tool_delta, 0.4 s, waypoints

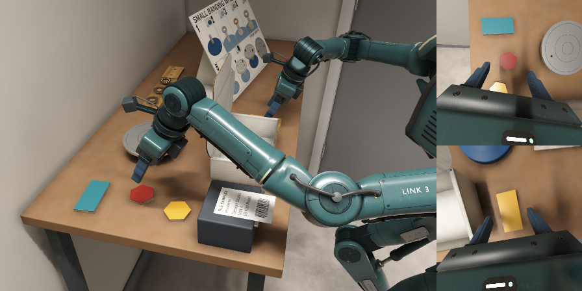R 160 561 947, -38 92 10, 25 0 97, 73. L -142 502 614, -41 89 18, 42 0 91, 79. Base. Camera 609, 1 59 81, 100 -1 0

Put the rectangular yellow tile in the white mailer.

R497500537500500500500 L500500500 B500500500
